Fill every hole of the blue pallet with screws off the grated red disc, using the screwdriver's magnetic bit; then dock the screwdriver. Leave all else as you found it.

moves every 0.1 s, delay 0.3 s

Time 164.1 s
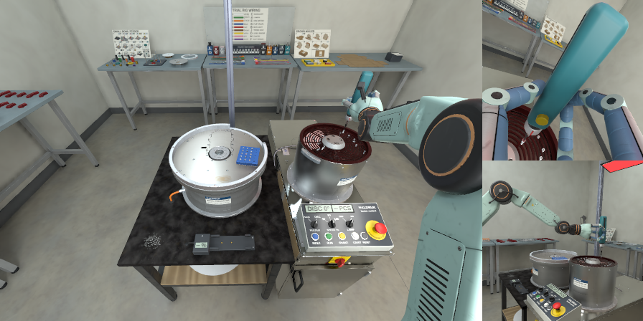C543 R608578417529511595596500471023t500467646i508511641m492511642e564532284 E499543

R447500499501491501500
R447502498500491500500
R448504498500491500500
R447505498500491500500
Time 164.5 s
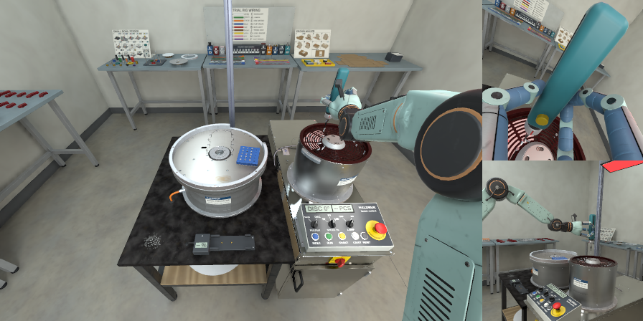C543 R584578417518511598598501482023t500467646i508511641m492511642e558529281 E499543

R447507498500491500500
R448508498500491500500
R449511498500491500500
R448513499500491500500
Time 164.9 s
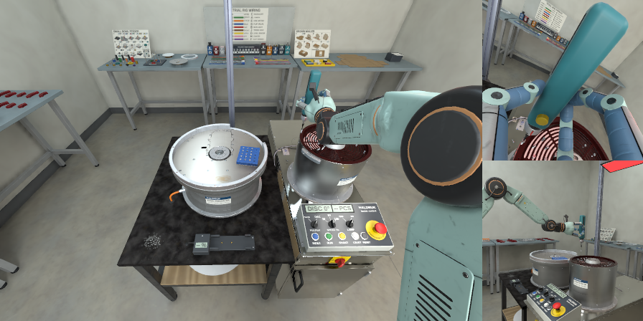C543 R561580416505511599600500495023t500467646i508511641m492511642e553528281 E499543

R449514499500491500500
R452516498500492500500
R461523498500494500500
R474530499500495500500
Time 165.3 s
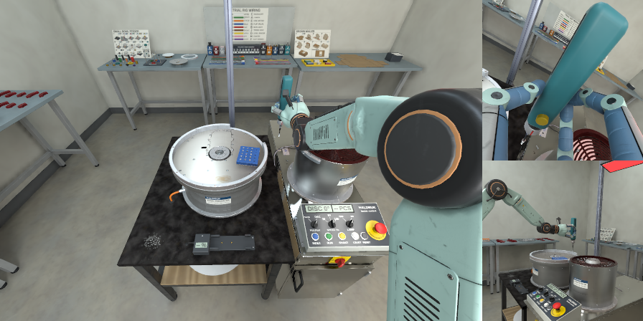C543 R538585416492511599600500508023t500467646i508511641m492511642e548530283 E499543

R487527500
R496519500
R500510499
hold
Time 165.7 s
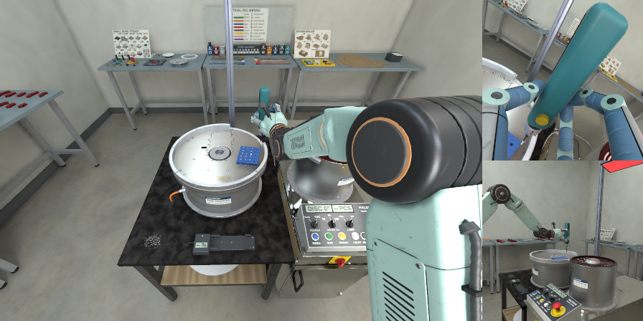C543 R523596415484511598599500516023t500467646i508511641m492511642e544535289 E499543

hold
hold
R497500503
R494501506
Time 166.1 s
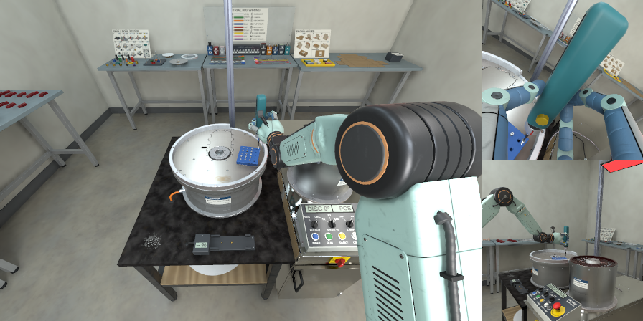C543 R523600415484511598599500517023t500467646i508511641m492511642e544536290 E499543

R495503505
R497504503
R498504501
R499504500
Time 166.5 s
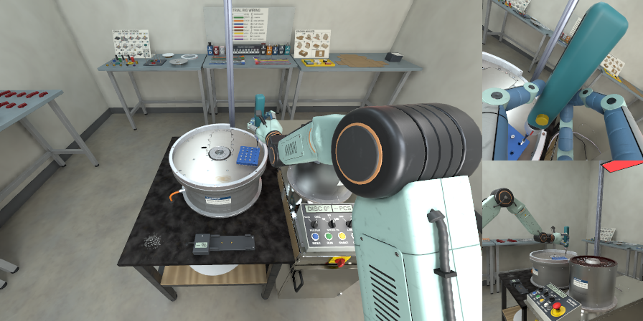C543 R521601417484511598599500517023t500467646i508511641m492511642e543537292 E499543

R500506499
R500507499
R500506500
R500504500
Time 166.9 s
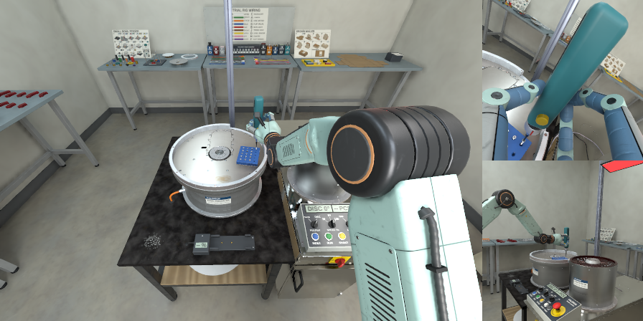C543 R520603418484511598599500517023t500467646i508511641m492511642e543539293 E499543

R502502500
R504501500
R507500500
R509500500
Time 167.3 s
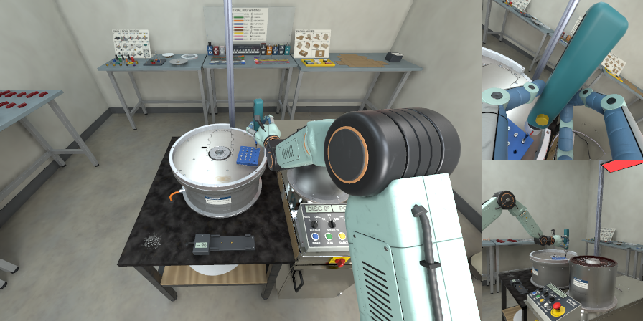C543 R521605418484511598599500517023t500467646i508511641m492511642e543540294 E499543

R510499501
R510495501
R511486501500501500500
R513476501500502501500
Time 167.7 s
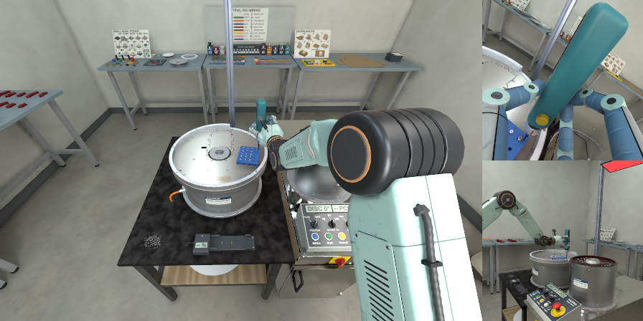C543 R524605418484511598599500517023t500467646i508511641m492511642e544540294 E499543

R519468502500503501500
R527463503500505500500
R535467505500506500500
R543473506500507500500
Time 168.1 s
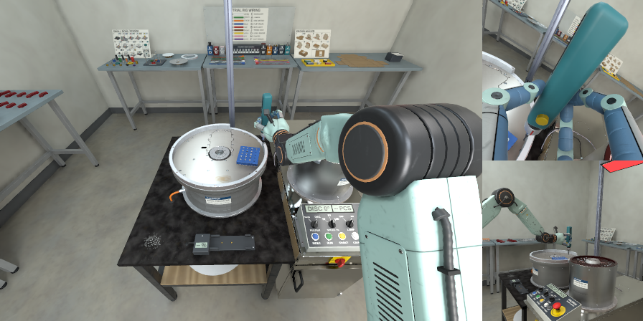C543 R531596419486511598599501514023t500467646i508511641m492511642e547535290 E499543

R546480506500508500500
R547484506500509500500
R548487506500509500500
R550488506500508500500
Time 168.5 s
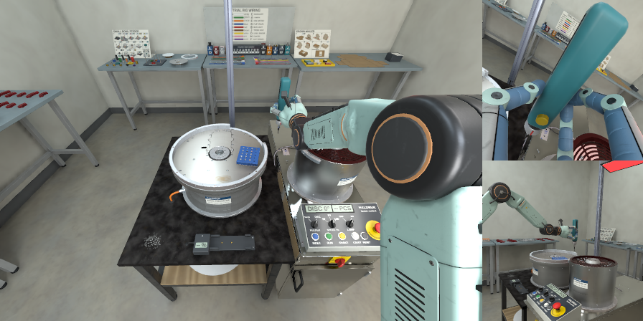C543 R548584421496511599600500504023t500467646i508511641m492511642e551532286 E499543

R550490506500508500500
R550492506500508500500
R550495506500508500500
R550497506500508500500
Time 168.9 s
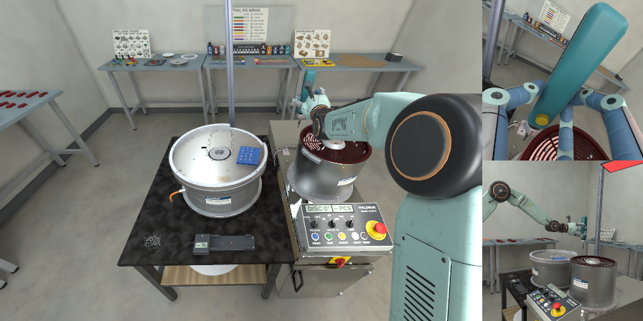C543 R570579423508512599600500492023t500467646i508511641m492511642e556532286 E499543

R551498506501508500500
R551499506501508500500
R550500506500508500500
R548501506500507500500
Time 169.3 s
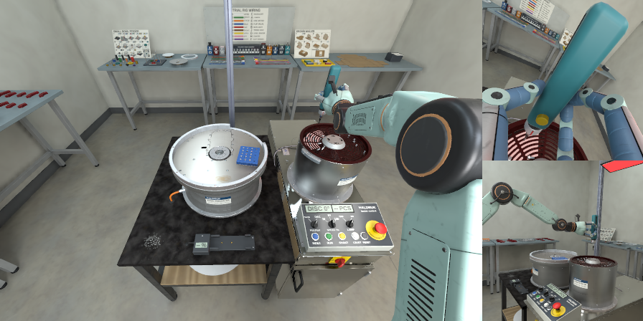C543 R593578426520512597598500480023t500467646i508511641m492511642e562535289 E499543

R541510505500506500500
R530521503500504500500
R515521502501502500500
R505516500
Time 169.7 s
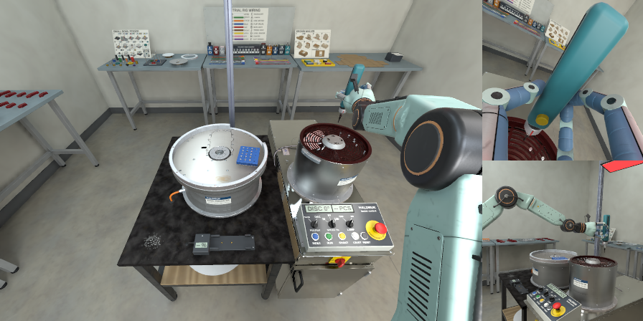C543 R614580429529512595595500470023t500467646i508511641m492511642e569541293 E499543

R500508499500501500500
hold
hold
hold
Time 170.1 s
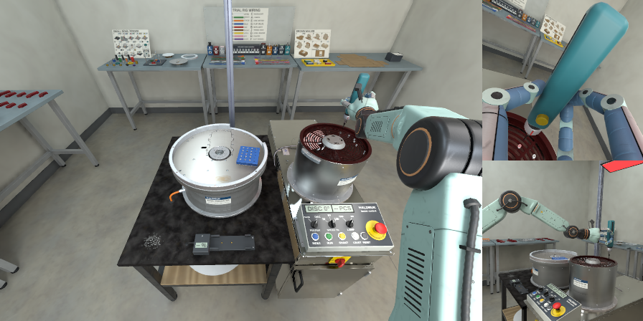C543 R618587429531511594595501468023t500467646i508511641m492511642e571544296 E499543

R499506500
R499512499
R499512499
R500508500
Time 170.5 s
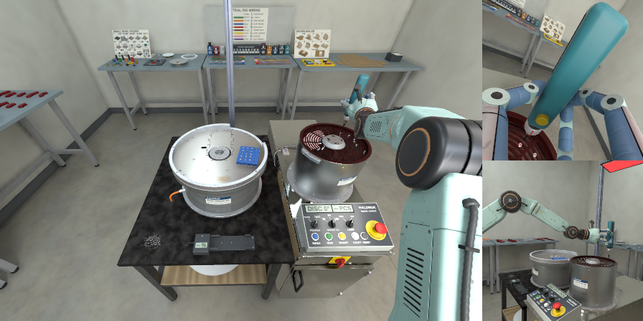C543 R617588429532512594595500468023t500467646i508511641m492511642e571545296 E499543

R500505500
hold
R500501499
hold
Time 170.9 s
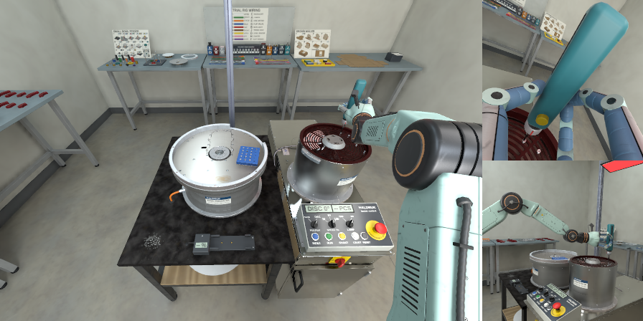C543 R617592429532511594595500468023t500467646i508511641m492511642e572546298 E499543

R500498500
R500493500
R500483500
R498474499
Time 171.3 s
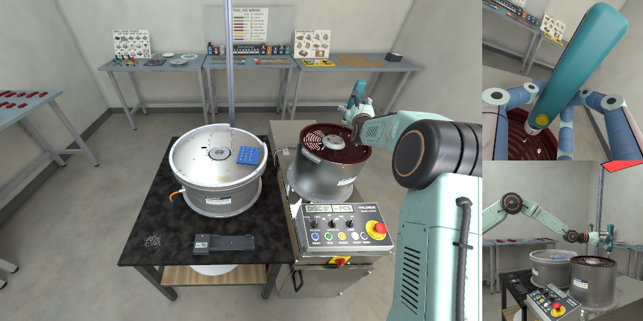C543 R617592429532512594595501468023t500467646i508511641m492511642e572546297 E499543

R488469497500498500500
R475470496500496500500
R462481493501495500500
R454494491501494500500
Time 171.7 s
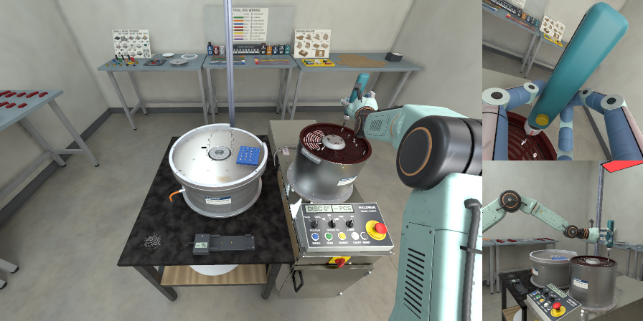C543 R615583429531512594595501469023t500467646i508511641m492511642e570542294 E499543

R451498491500493500500
R451499491500493500500
R451500491500493500500
R450501491500492500500
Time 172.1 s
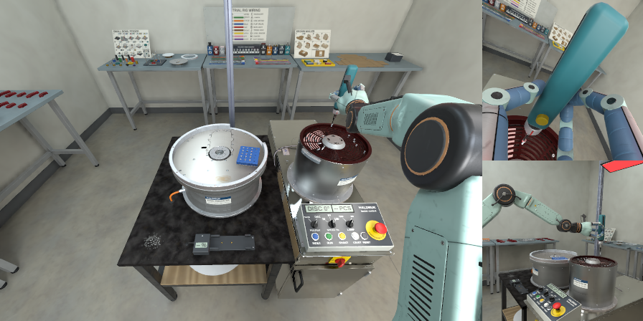C543 R597578425522511597597500477023t500467646i508511641m492511642e563535289 E499543

R450501491500492500500
R451503491500492500500
R452504491500492500500
R452506491500492500500
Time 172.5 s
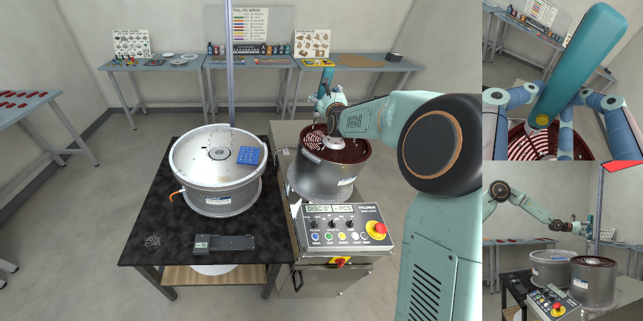C543 R575578421512511599599500488023t500467646i508511641m492511642e557531284 E499543

R451508491500492500500
R452510492500492500500
R453510492500492500500
R453512491500492500500
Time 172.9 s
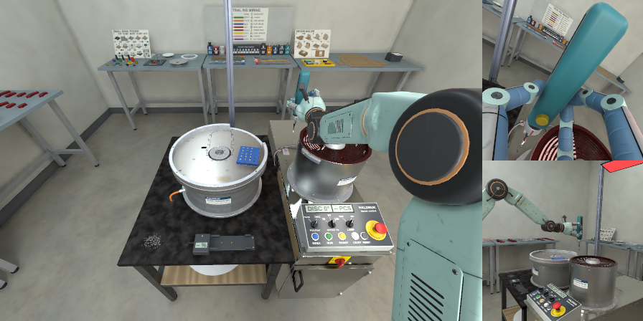C543 R553581417500511599600500500023t500467646i508511641m492511642e552529282 E499543

R453514491500492501500
R456517492500492501500
R466524494500494500500
R479528496500496500500
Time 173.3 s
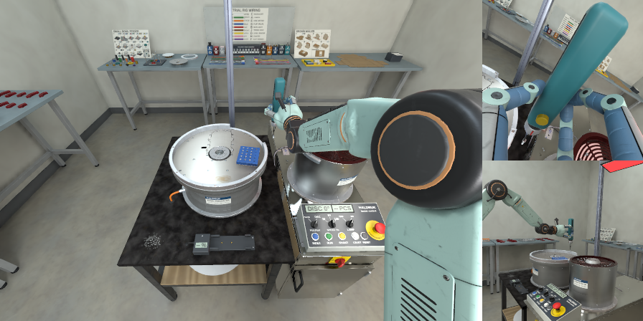C543 R532586414489511599599500511023t500467646i508511641m492511642e547529283 E499543

R490526498
R497518499
R500508500
hold
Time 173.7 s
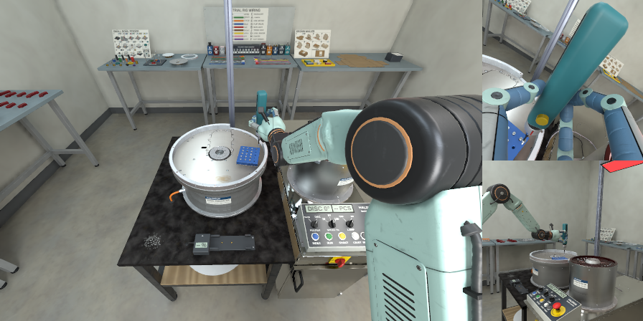C543 R522598412483511598599500517023t500467646i508511641m492511642e544533287 E499543

hold
R497500500
R494501500
R494503500
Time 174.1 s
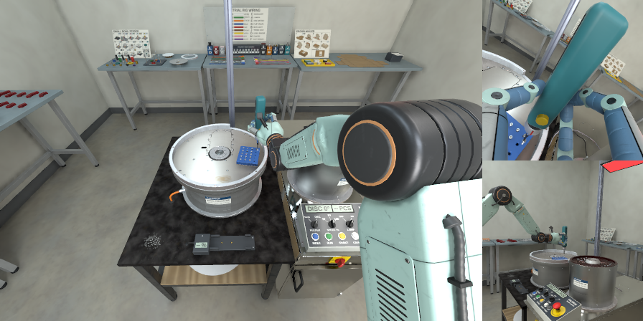C543 R521600412483511598598500517023t500467646i508511641m492511642e544535289 E499543

R497504500
R499504500
R500504500
R500506499
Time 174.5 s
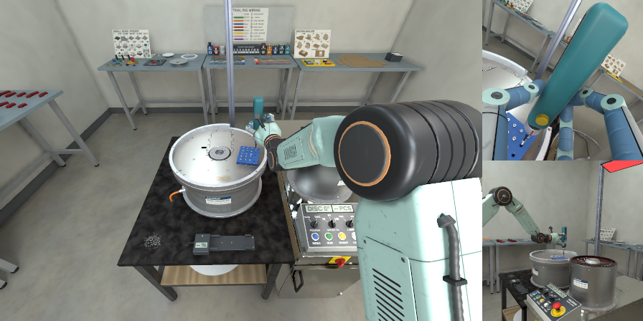C543 R519601412483511598598500517023t500467646i508511641m492511642e543535289 E499543

R500507499
R500506500
R501505500
R503502500
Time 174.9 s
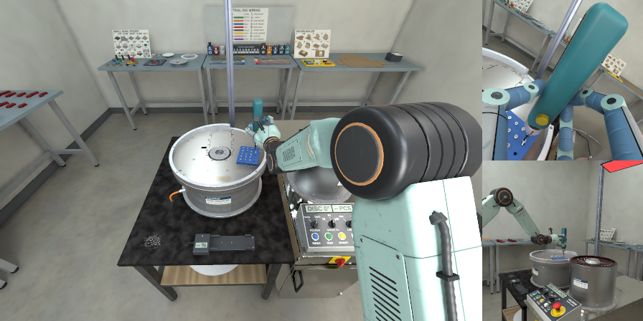C543 R519604412483511598598500517023t500467646i508511641m492511642e542537291 E499543

R504500500
R506500500
R508500500
R510498501
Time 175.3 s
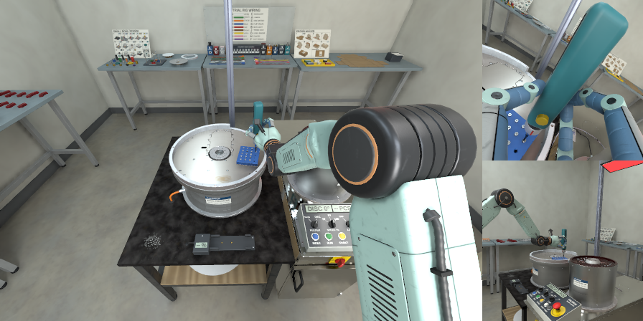C543 R520605412483511598598500517023t500467646i508511641m492511642e543537292 E499543

R511495501
R511487500500501500500
R512477499500502500500
R518468499500503500500
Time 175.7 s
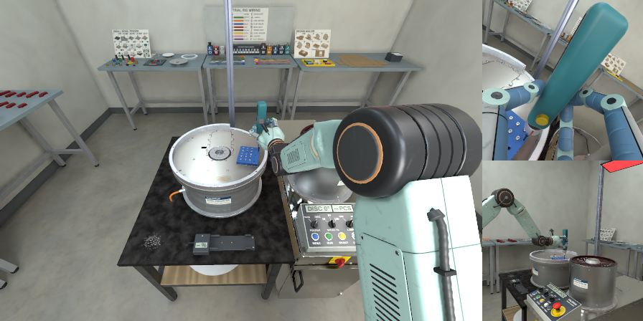C543 R524605413483511598598500517023t500467646i508511641m492511642e544537291 E499543

R526464498500504500500
R535467498500506500500
R541473498500508500500
R545479498500508500500
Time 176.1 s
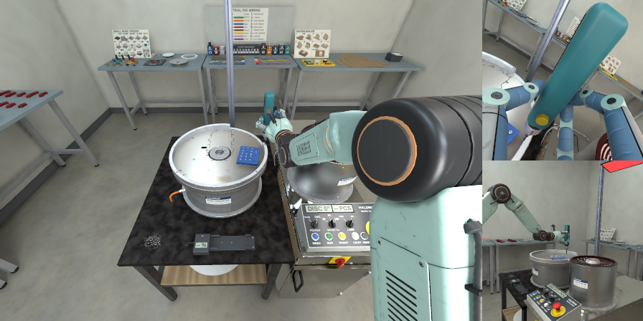C543 R533592412487511599599500513023t500467646i508511641m492511642e547531284 E499543

R547483497500508500500
R549487497500509500500
R549488497500509501500
R549490497500509500500
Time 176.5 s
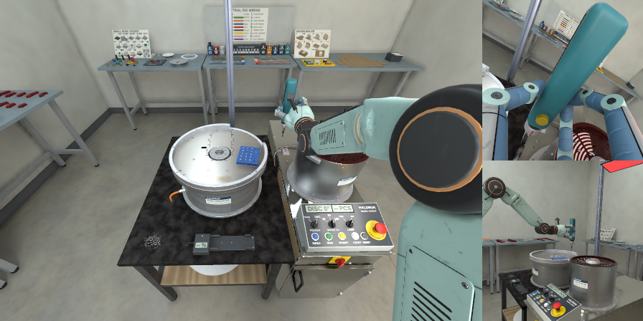C543 R552583411498511599600500502023t500467646i508511641m492511642e552526278 E499543

R550492497500509500500
R550494497500509500500
R549496497500509500500
R549498497500509500500
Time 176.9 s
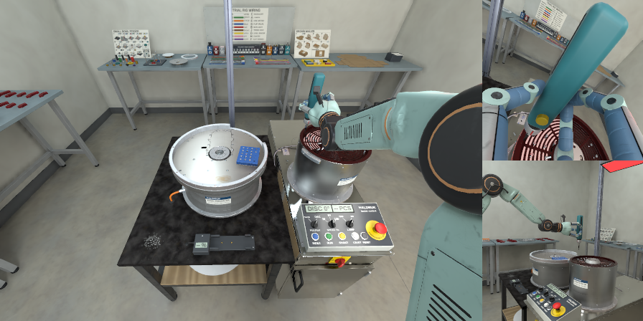C543 R574579410511512599599501489023t500467646i508511641m492511642e556525276 E499543

R549499497500509500500
R550499497500509500500
R550500497500508500500
R550500497501508500500
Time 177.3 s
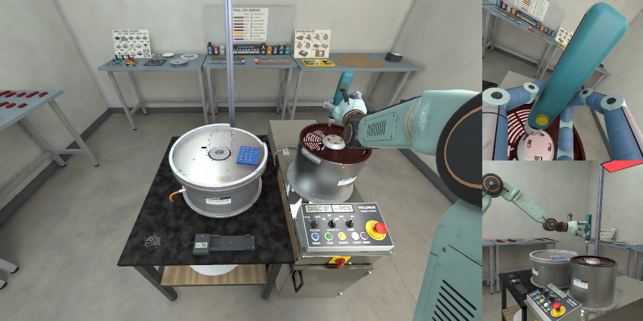C543 R596578408524512596597500476023t500467646i508511641m492511642e561526277 E499543

R548502497501508500500
R539510498500507500500
R528520498500505500500
R515521498
